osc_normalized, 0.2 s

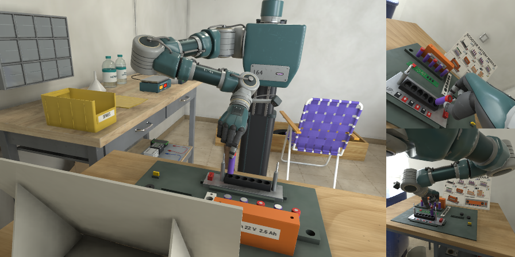R 419 -51 927, 22 -10 -97, 98 0 22, 5, tips 16 33 124, 16 60 125, 7 45 63, -10 43 56, -22 42 51. Base. Camera 1102 28 1250, -90 -26 -35, -29 96 4

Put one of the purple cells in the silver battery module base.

[0.014, -0.007, -0.010, 0.000, 0.000, 0.000, 1.00, 0.000, 0.000, 0.000, 0.000, 0.000, 0.000, 0.000, 0.000, 0.000, 0.000, 0.000, 0.000, 0.000, 0.000, 0.000, 0.000, 0.000, 0.000]
